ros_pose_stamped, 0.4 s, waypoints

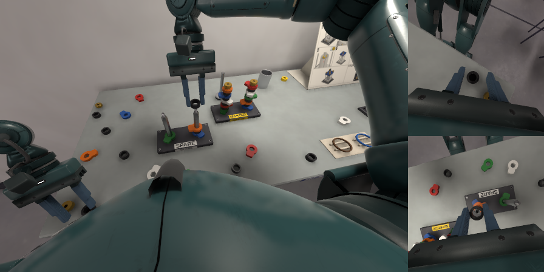R 412 -52 174, -34 0 -94, 0 100 1, 29. L 219 284 42, -53 -20 -83, -35 94 0, 46. Base. Head -11 53. Camera 102 -15 426, 58 -12 -80, -20 -98 0
right_pose: {position: {x: 0.4123, y: -0.0516, z: 0.1742}, orientation: {x: 0.002, y: -0.985, z: -0.003, w: 0.175}}
right_gripper: {position: 0.0290}
left_pose: {position: {x: 0.2193, y: 0.2845, z: 0.0422}, orientation: {x: 0.168, y: -0.940, z: 0.054, w: 0.291}}
left_gripper: {position: 0.0464}
base: {forward: 0.0000, left: 0.0000, turn_left: 0.000}
head: {pan: -0.199, tilt: 0.932}

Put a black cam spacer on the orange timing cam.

right_pose: {position: {x: 0.4156, y: -0.0533, z: 0.1286}, orientation: {x: 0.002, y: -0.985, z: -0.003, w: 0.175}}
right_gripper: {position: 0.0003}
left_pose: {position: {x: 0.2195, y: 0.2838, z: 0.0388}, orientation: {x: 0.168, y: -0.940, z: 0.054, w: 0.291}}
base: {forward: -0.0002, left: 0.0000, turn_left: 0.000}
head: {pan: -0.201, tilt: 0.929}
